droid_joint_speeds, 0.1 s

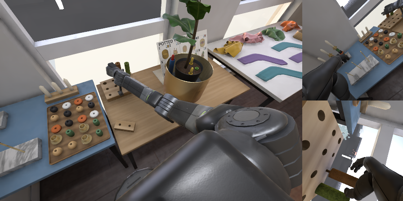R joints 44 11 -28 52 -22 -26 -22, 737 -265 126, 63 -66 -41, 72 69 0, 55, tips 15 12 124, 23 81 125, 6 82 126, -10 40 66, -21 39 60. L joints 101 97 -87 121 89 -65 11, 372 403 338, 0 0 -100, -97 26 0, 96, tips 15 31 112, 21 -124 112, 4 -125 113, -13 -125 110, -29 -121 89. Torso joints 316. Base. Head -36 52. Camera 64 -42 679, 48 -37 -80, -59 -81 2

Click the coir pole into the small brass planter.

[0.17, -0.10, 0.13, -0.47, -0.26, 0.28, 0.18, 0.43, 0.000, 0.000, 0.000, 0.000, 0.000, 0.000, 0.000, 0.000, 0.000, 0.000, 0.000, 0.000, 0.000, 0.000, 0.000, 0.00, 0.01, 0.00, 0.00, 0.00, 0.00, -0.01, 0.00, 0.000, 0.000, 0.000, 0.000, 0.000, 0.000, 0.000, 0.000, 0.000, 0.000, 0.000, 0.000, 0.000, 0.000, 0.000, 0.000, 0.000, 0.000, 0.00, 0.00, 0.00]
